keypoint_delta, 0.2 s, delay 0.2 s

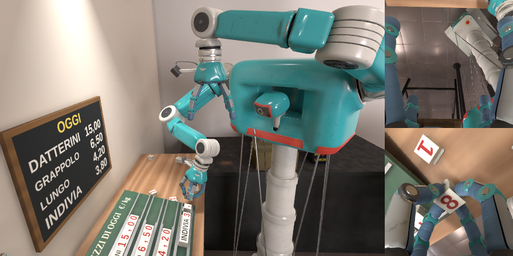R -32 524 760, -35 94 3, 93 35 -4, 22, tips 0 -17 123, 18 0 123, 0 19 123, -17 0 123. L 44 142 582, 0 100 0, -68 0 73, 126, tips 0 73 123, 73 0 123, 0 -73 123, -73 0 123. Base. Camera 573, -1 31 95, 100 4 0

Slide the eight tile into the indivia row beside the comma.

R499501495515506499488495499t500510495i486500494m500485493r512500494 L500500501500499499500499499
